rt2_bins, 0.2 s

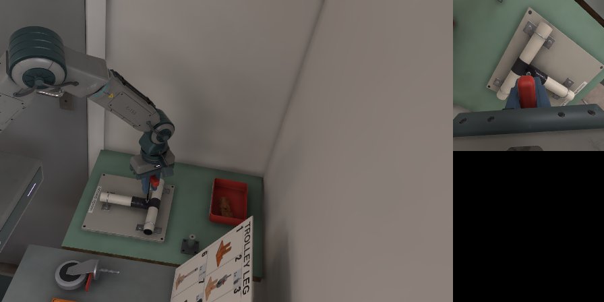R 493 174 105, -1 1 -100, -76 -65 0, 17. Base. Camera 622 -705 1041, 5 76 -65, 98 10 19

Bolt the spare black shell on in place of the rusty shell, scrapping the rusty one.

0 127 127 128 128 129 41 254 128 128 128
